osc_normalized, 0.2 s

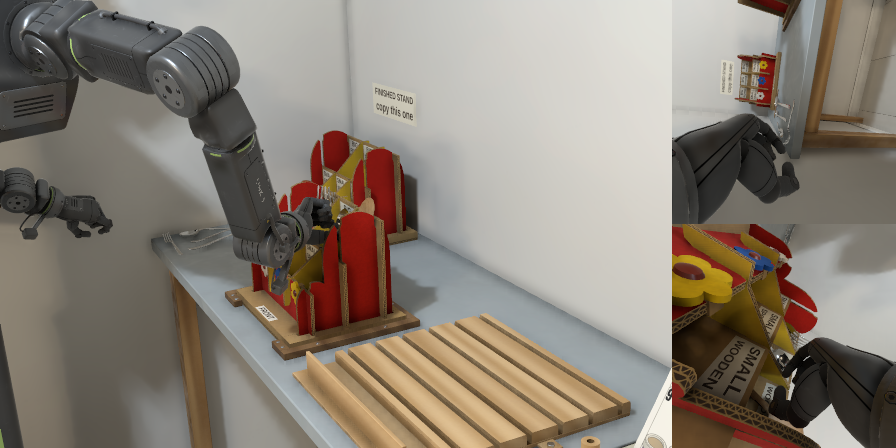R 386 -464 139, 91 -35 -24, 39 91 15, 6, tips 15 26 90, 15 52 91, 6 36 62, -8 34 53, -18 33 49. L 272 170 37, 47 39 -79, -76 64 -14, 6, tips 14 -26 91, 15 -53 92, 5 -36 62, -8 -34 55, -18 -33 50. Base. Camera -601 -1499 612, 65 69 -31, 71 -70 -6

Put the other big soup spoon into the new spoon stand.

[0.000, 0.000, 0.000, 0.000, 0.000, 0.000, 0.85, 0.000, 0.000, 0.000, 0.000, 0.000, 0.000, 0.000, 0.000, 0.000, 0.000, 0.000, 0.021, -0.003, 0.001, 0.010, 0.000, 0.000, 0.000, 0.000, 0.000, 0.000, 0.83, 0.000, 0.000, 0.000, 0.000, 0.000, 0.000, 0.000, 0.000, 0.000, 0.000, 0.000, 0.000, 0.000, 0.000, 0.000, 0.000, 0.000, 0.000]
